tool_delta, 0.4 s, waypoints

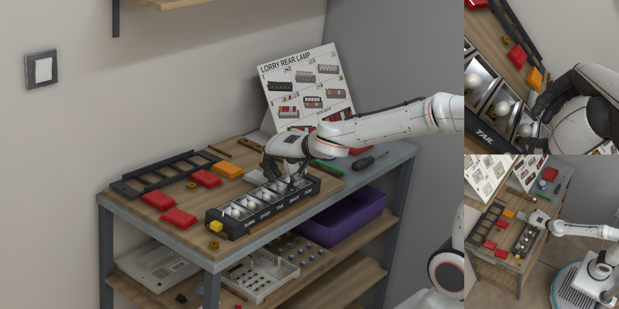R 200 883 1644, 10 91 41, -73 -21 65, 35, tips 20 35 177, 34 92 178, 9 90 178, -14 58 86, -31 57 78. Camera 969, 3 45 89, 100 -7 0

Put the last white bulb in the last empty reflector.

R432534515504503499493t501506500i499498500m500500500r500498504l500500502
